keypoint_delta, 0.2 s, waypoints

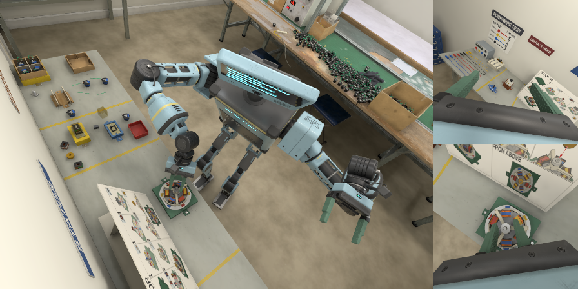R 39 875 397, -7 87 -48, -99 0 14, 32. L 503 580 184, -43 32 -84, -90 -22 38, 110. Base. Camera 968, 19 79 58, 97 -23 0

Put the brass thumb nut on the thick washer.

R476479505492502500493502508 L500500500 B500501500
